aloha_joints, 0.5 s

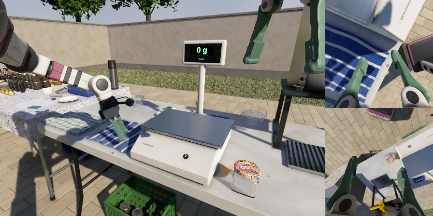R joints 105 -3 13 -158 109 -151, 522 72 387, 0 0 -100, 0 100 0, 100. L joints -28 72 82 -89 47 -31, 280 503 76, 30 -8 -95, -12 -99 4, 61. Torso joints 764. Camera 279 -155 415, 23 91 -35, 97 -26 -2
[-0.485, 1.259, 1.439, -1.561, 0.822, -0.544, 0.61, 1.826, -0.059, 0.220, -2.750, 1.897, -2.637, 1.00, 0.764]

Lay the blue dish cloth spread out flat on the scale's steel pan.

[-0.447, 1.121, 1.404, -1.746, 0.778, -0.459, 0.26, 1.830, -0.059, 0.211, -2.750, 1.893, -2.639, 1.00, 0.764]
